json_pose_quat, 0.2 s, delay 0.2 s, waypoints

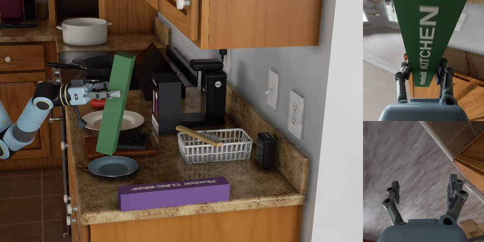R 515 -241 802, 0 0 -100, 0 100 0, 104. L 554 369 1170, 91 38 14, -38 92 -3, 48. Camera 1584 -949 1676, -50 80 -34, 85 53 2
{"right": {"position": [0.515, -0.241, 0.802], "rotation": [0.001, 0.000, -1.000, 0.000], "gripper": 0.104}, "left": {"position": [0.554, 0.369, 1.170], "rotation": [0.741, -0.140, 0.642, 0.135], "gripper": 0.048}}

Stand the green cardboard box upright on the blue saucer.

{"right": {"position": [0.515, -0.241, 0.801], "rotation": [0.000, 0.000, -1.000, 0.000]}, "left": {"position": [0.531, 0.367, 1.170], "rotation": [0.808, -0.097, 0.568, 0.126], "gripper": 0.039}}
